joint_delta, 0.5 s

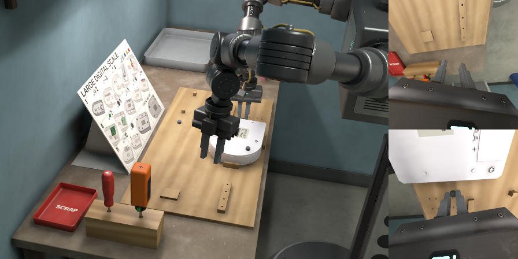R joints 95 12 -121 113 -60 -7 -90, 424 -109 43, 0 0 -100, 99 15 0, 14. L joints 122 48 -128 121 -74 6 -134, 458 383 199, 5 13 -99, -93 36 0, 30. Torso joints 787. Base. Camera 311 1420 936, 16 -83 -53, -98 -21 5

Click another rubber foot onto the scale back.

R557431554563469546634486 L500498500498500501500500 B500500500
